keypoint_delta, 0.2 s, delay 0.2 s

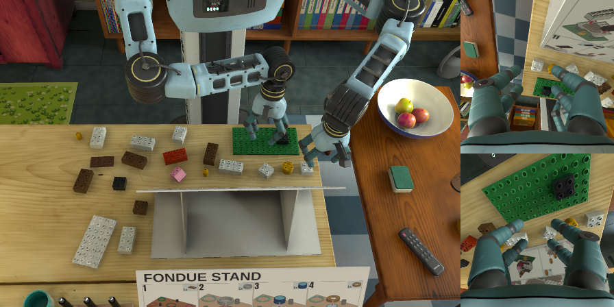R 125 917 687, -6 98 -19, 95 -1 -32, 40, tips 18 -28 131, 19 28 131, -19 25 130, -19 -25 130. L 257 868 589, -3 99 12, -97 0 -23, 45, tips 19 29 131, 19 -32 131, -19 -32 131, -19 32 131. Base. Camera 1001, 3 83 56, 100 -4 0

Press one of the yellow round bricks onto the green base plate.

R385493447510499568423499498t500500500i500499500m500503501r500497501 L447569538519497523470498511t500491498i500512497m500512498r500488498 B500500500
